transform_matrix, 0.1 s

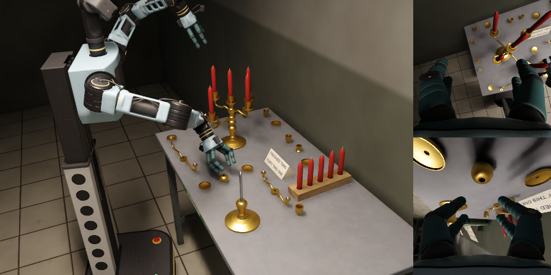R 502 -128 846, 43 -51 -74, 76 64 0, 53, tips 18 -35 131, 19 35 131, -19 35 131, -19 -35 131. L 462 320 1260, 45 10 -89, 0 -99 -11, 112, tips 19 66 131, 19 -66 131, -19 -66 131, -19 66 131. Base. Camera 366 -1599 1828, 4 87 -50, 99 -9 -7
right matrix: -0.480 0.764 0.430 0.502 0.568 0.645 -0.511 -0.128 -0.668 -0.001 -0.744 0.846; gripper: 0.053; thumb: 0.018 -0.035 0.131; index: 0.019 0.035 0.131; middle: -0.019 0.035 0.131; ring: -0.019 -0.035 0.131
left matrix: 0.891 0.000 0.454 0.462 -0.051 -0.994 0.099 0.320 0.452 -0.111 -0.885 1.260; gripper: 0.112; thumb: 0.019 0.066 0.131; index: 0.019 -0.066 0.131; middle: -0.019 -0.066 0.131; ring: -0.019 0.066 0.131
base: 0.000 0.000 0.000

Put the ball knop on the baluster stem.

right matrix: -0.480 0.764 0.431 0.502 0.568 0.645 -0.511 -0.127 -0.668 -0.001 -0.744 0.822; gripper: 0.054; thumb: 0.018 -0.036 0.131
